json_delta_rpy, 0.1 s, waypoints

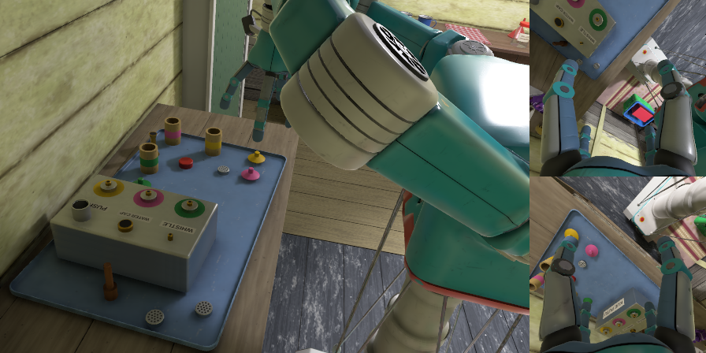R 390 -151 253, 0 0 -100, 0 100 0, 126, tips 0 -73 123, 72 0 123, 0 72 123, -72 0 123. L 390 153 383, 0 0 -100, 0 -100 0, 126, tips 0 73 123, 73 0 123, 0 -73 123, -73 0 123. Base. Camera 283 745 679, 14 -81 -57, -96 -25 12

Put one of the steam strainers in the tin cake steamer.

{"right": {"position": {"x": -0.7, "y": 0.0, "z": 0.3}}, "left": {"position": {"x": -0.8, "y": -0.1, "z": 0.3}}, "base": {"forward": 1.6, "left": -6.8, "turn_left": 9.0}}
